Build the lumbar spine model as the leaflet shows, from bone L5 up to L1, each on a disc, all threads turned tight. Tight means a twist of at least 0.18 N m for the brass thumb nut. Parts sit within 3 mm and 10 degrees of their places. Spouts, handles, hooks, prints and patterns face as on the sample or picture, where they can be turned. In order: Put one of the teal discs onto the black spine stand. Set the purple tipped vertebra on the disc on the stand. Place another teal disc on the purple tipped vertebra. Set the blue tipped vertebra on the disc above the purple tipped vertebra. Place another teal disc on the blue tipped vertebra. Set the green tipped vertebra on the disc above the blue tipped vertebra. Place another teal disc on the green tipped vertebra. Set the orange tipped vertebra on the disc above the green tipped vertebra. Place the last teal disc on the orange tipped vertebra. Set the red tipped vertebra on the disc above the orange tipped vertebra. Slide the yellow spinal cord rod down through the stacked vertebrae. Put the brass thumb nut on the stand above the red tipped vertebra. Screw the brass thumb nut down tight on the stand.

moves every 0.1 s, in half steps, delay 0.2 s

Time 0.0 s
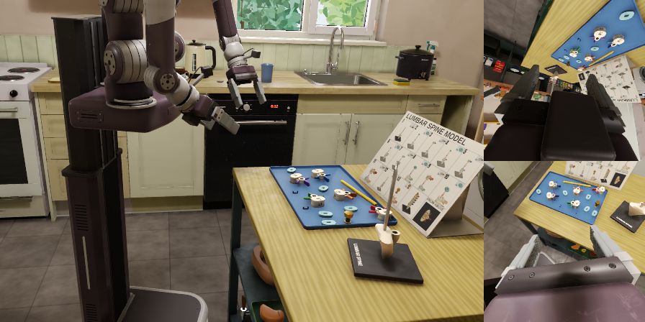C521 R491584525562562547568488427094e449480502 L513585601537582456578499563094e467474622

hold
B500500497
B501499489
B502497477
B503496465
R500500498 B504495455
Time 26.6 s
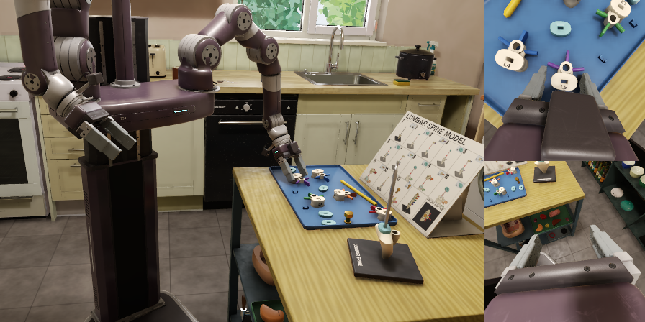C521 R439584472577562487494487401094e393480488 L560653602544578456428501431067e519541614

L498498500500498500460
L498498500500498500460
L500498498500500500460
L500498498500500500490
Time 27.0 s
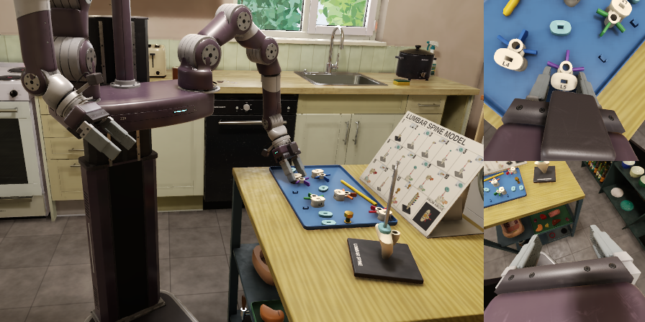C521 R438584472577562487494487401094e393480488 L560653602544578456428501430049e519541614

L500498498500500500490
L498498500500500500490
hold
hold
hold
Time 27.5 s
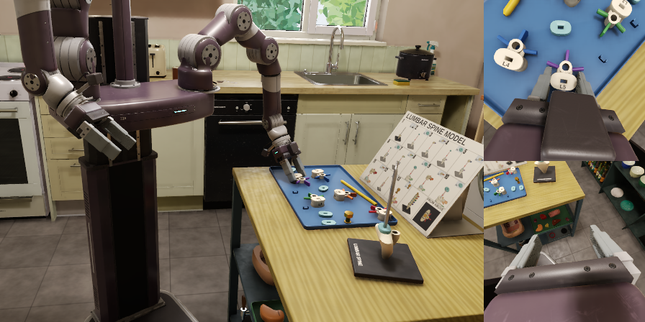C521 R438584472577562487494487401094e393480488 L560653602544578456428501430049e519541614

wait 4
L499498496
L499498494
hold
hold
hold
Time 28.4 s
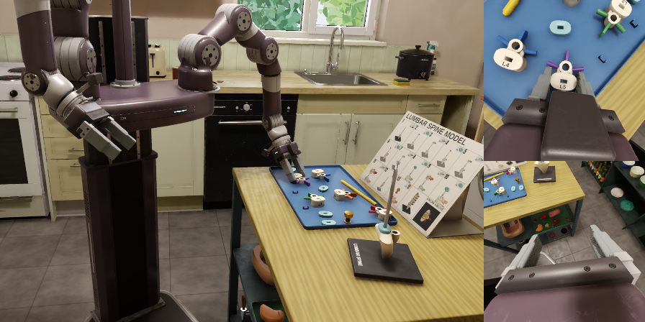C521 R438584472577562487494487401094e393480488 L560653601544578456428501430049e519541614

L498486500
L498470498
L500450488502498500500
L502436473500496500500
L504432445500494500500
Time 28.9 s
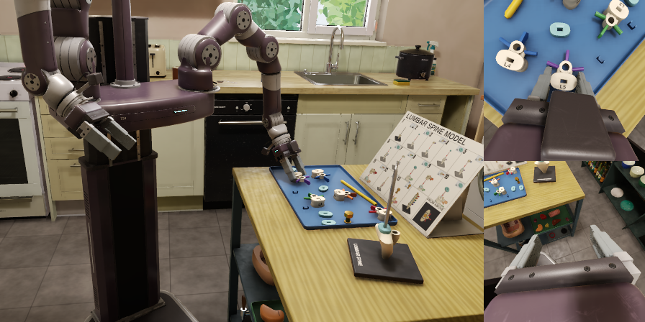C521 R439584472577562487494487401094e393480488 L560649601544579456429501430049e519536613

L507436422498490500500
L511440409498488498500
L513440407498488498500
Re500500502 L515440407500488500500e488446415
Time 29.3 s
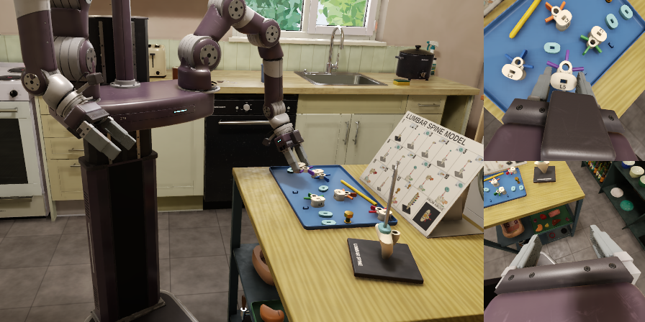C521 R438584472577562487494487401094e393480488 L562634587547579460434501425049e519522601

L517440407500490500500
L521440408498490498500
L523442408498488498500
L525442409498488500500
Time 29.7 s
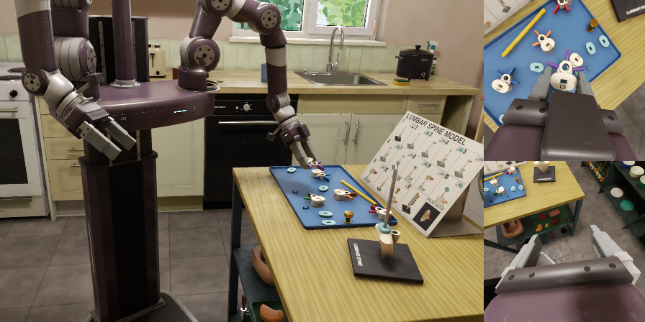C521 R438584472577562487494487401094e393480488 L565624570550579464440502420049e516511583

L525442409498488500500
L529442411500486498500
L532442412500484498500
L534442412498484500500e466482450
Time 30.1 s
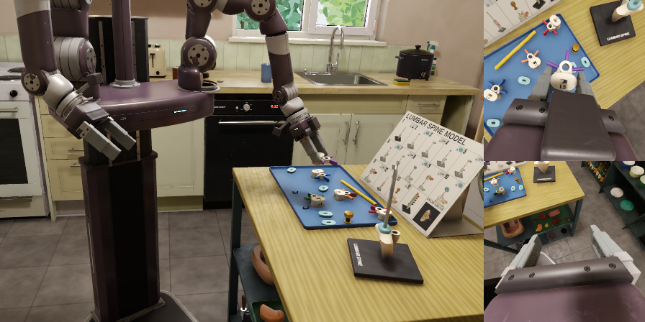C521 R438584472577562487494487401094e393480488 L570612551554578468448501415049e510503569

Re499500492 L534444416498482500500e466492459
L528454431500484498500e475498469
L520464444500488498500
L517472451498490500500
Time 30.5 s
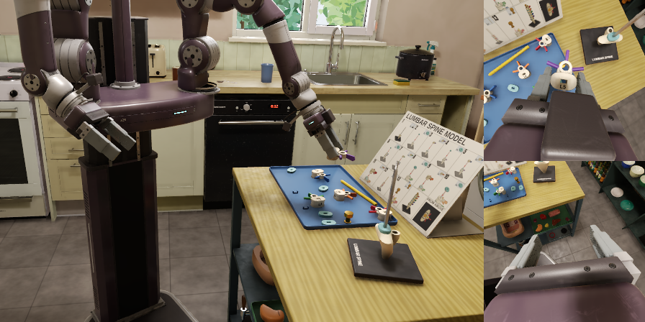C521 R438584472577562487494488401094e393480487 L578599531558578476460501408049e504500560

L519468451498490500500
L529460439498486500500
L536452428500480500500
L541448421500476498500e531468433
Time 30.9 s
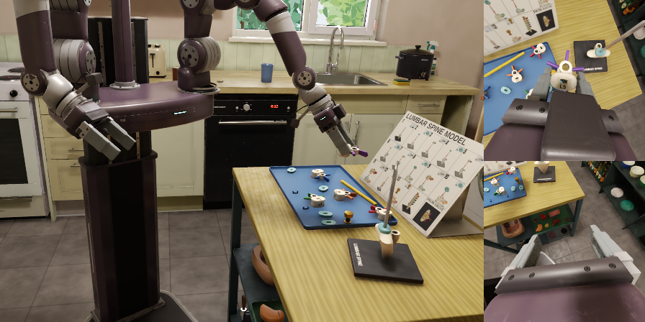C521 R438584472577562487494487401094e393480487 L582593520560578480468500405049e510493551

L545444419500476498500
L544440417498476498500
L541448419498476498500
L539460423498484498500
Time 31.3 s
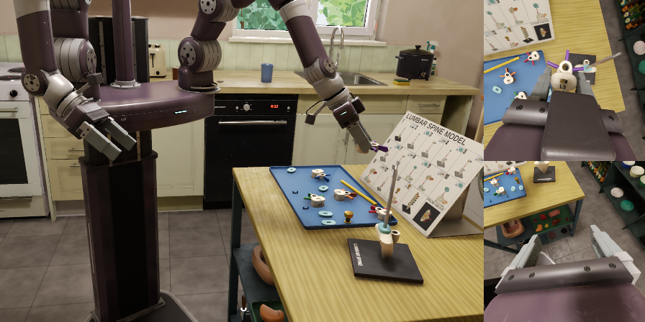C521 R439584472577562487494488401094e393480486 L590584506561578490482501402049e516488538

L532478429
L526494431
L521502434500504498500
L517504447500506498500
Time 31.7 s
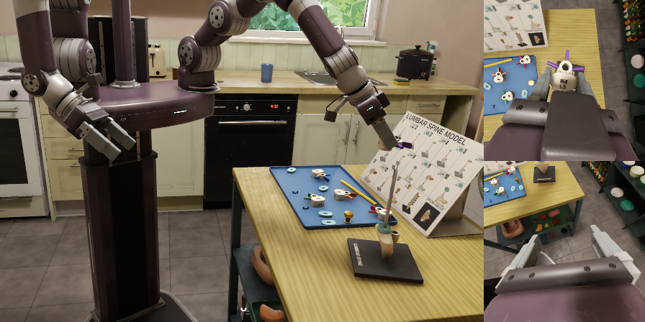C521 R438584472577562487494488401094e393480487 L597579488562578495492500400049e518495529

L511502464498506498500
L506500483
L501498496
hold
